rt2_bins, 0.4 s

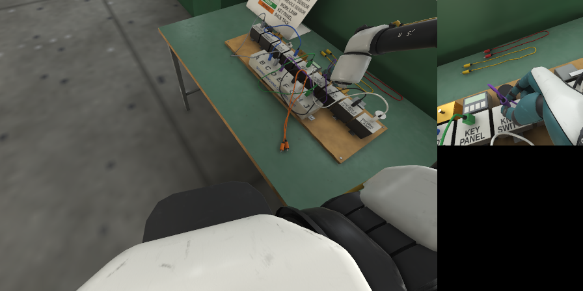R 545 -592 100, 73 -6 -68, -19 -97 -12, 2, tips 15 35 125, 16 59 126, 6 45 63, -11 43 57, -22 42 52. Base. Head -12 57. Camera 134 -20 524, 38 -11 -92, -21 -98 3

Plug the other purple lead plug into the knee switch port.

0 129 128 124 128 128 128 255 128 128 128 128 128 128 128 128 128 128 128 128 128 128 128 128 128 128 128 128
